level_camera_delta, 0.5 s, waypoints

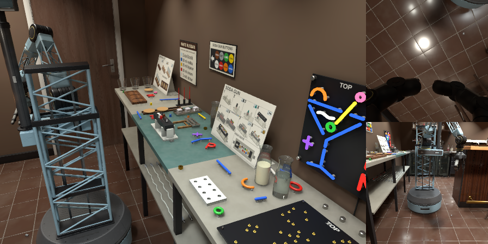R -1192 746 1916, 0 100 0, -20 0 -98, 16, tips 0 -21 158, 30 125 157, 0 18 160, -30 124 157. Base. Camera 1554, 0 37 93, 100 0 0

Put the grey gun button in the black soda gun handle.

R500620500t500500500i500500500m500500500r500500500 B500500500
